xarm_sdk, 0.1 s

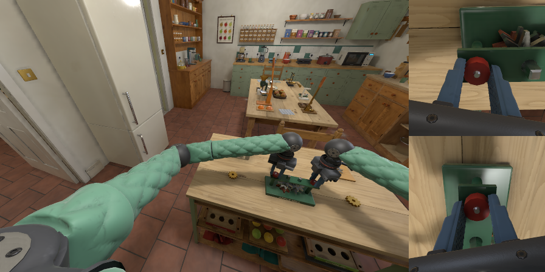R 713 -361 919, 0 0 -100, -96 -27 0, 28. L 710 -184 918, 0 0 -100, -23 -97 0, 28. Base. Camera 148 20 1501, 77 25 -58, 31 -95 -1
right.set_servo_cartesian([713.4, -360.9, 919.3, -180.0, -0.2, -74.6])
right.set_gripper_position(216)
left.set_servo_cartesian([710.4, -184.4, 918.1, -179.8, 0.0, -13.4])
left.set_gripper_position(217)
base.move(0.0, 0.0, 0.0)

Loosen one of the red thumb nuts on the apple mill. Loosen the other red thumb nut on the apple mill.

right.set_servo_cartesian([713.9, -360.1, 919.4, -180.0, -0.1, -47.2])
right.set_gripper_position(0)
left.set_servo_cartesian([710.2, -184.6, 918.3, -180.2, -0.1, 13.5])
left.set_gripper_position(0)
base.move(-0.1, 0.1, 0.0)
